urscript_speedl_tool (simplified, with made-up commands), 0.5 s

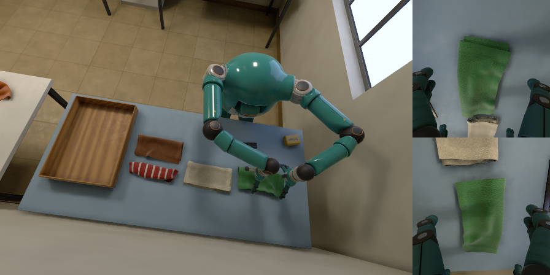R 361 1011 194, 0 100 1, 12 -1 99, 126, tips 0 -86 139, 12 84 141, -12 84 141. L 514 1010 169, -1 100 0, -13 0 -99, 126, tips 0 89 136, 12 -88 138, -12 -88 138. Base. Camera 1117, 9 92 38, 99 -10 0

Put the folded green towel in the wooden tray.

right: speedl(in_tool([-0.002, 0.001, 0.029, 0.00, 0.00, 0.00]), a=5)
right: rq_move(0)
right: set_thumb([0.000, 0.000, 0.000])
right: set_index([0.000, 0.000, 0.000])
right: set_middle([0.000, 0.000, 0.000])
left: speedl(in_tool([0.000, 0.002, 0.028, 0.00, 0.00, 0.00]), a=5)
left: rq_move(0)
left: set_thumb([0.000, 0.000, 0.000])
left: set_index([0.000, 0.000, 0.000])
left: set_middle([0.000, 0.000, 0.000])
set_base([0.000, 0.000, 0.000])
